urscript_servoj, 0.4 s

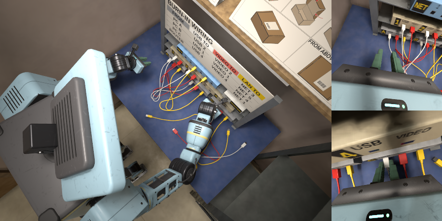R joints 59 13 -42 62 21 -69 32, 659 -175 56, 50 -1 -87, -1 -100 1, 15. L joints 32 28 -22 122 14 -87 32, 515 243 185, 72 0 -70, -1 -100 -1, 24. Torso joints 501. Base. Camera 222 -250 1166, 19 21 -96, 76 -65 0
servoj([1.0226, 0.2189, -0.7365, 1.0861, 0.3743, -1.2001, 0.5522]) # right
rq_move(221) # right
servoj([0.5636, 0.4969, -0.3887, 2.1278, 0.2417, -1.5196, 0.5578]) # left
rq_move(200) # left
set_torso([0.501])
set_base([0.000, 0.000, 0.0000])

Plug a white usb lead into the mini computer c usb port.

servoj([1.0327, 0.2137, -0.7340, 1.0629, 0.3826, -1.1947, 0.5414]) # right
rq_move(255) # right
set_base([0.000, 0.000, -0.0003])
